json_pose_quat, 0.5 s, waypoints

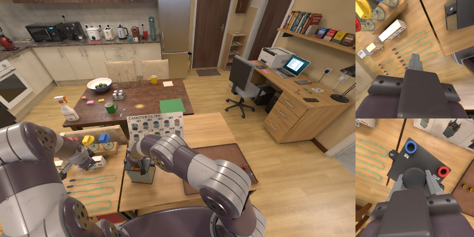R 448 166 964, 29 17 -94, 52 -85 0, 55. L 415 380 1051, 26 14 -95, -64 -71 -28, 0. Base. Camera 25 -9 1689, 71 -10 -69, -14 -99 0
{"right": {"position": [0.448, 0.166, 0.964], "rotation": [0.046, -0.949, -0.267, -0.164], "gripper": 0.055}, "left": {"position": [0.415, 0.380, 1.051], "rotation": [0.115, -0.921, 0.360, -0.098], "gripper": 0.000}, "base": [0.000, 0.000, 0.000]}

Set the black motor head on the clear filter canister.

{"right": {"position": [0.448, 0.167, 0.961], "rotation": [0.046, -0.949, -0.264, -0.166], "gripper": 0.045}, "left": {"position": [0.415, 0.380, 1.052]}}
